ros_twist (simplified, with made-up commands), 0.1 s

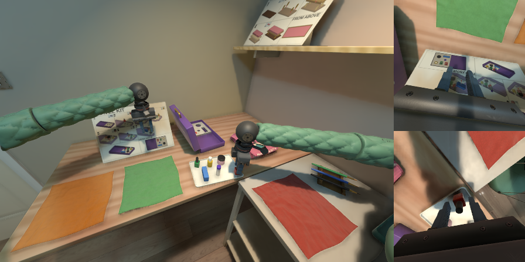R 556 -279 45, 0 0 -100, -97 25 0, 43. L 796 163 151, 0 0 -100, -18 98 0, 32. Base. Camera 150 -15 539, 83 -13 -54, -15 -99 0

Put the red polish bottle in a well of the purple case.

right_twist: {linear: {x: 0.000, y: -0.008, z: -0.016}, angular: {x: 0.00, y: 0.00, z: 0.00}}
right_gripper: {position: 0.043}
left_twist: {linear: {x: 0.000, y: 0.000, z: 0.000}, angular: {x: 0.00, y: 0.00, z: 0.00}}
left_gripper: {position: 0.032}
cmd_vel: {linear: {x: 0.000, y: 0.000}, angular: {z: 0.00}}
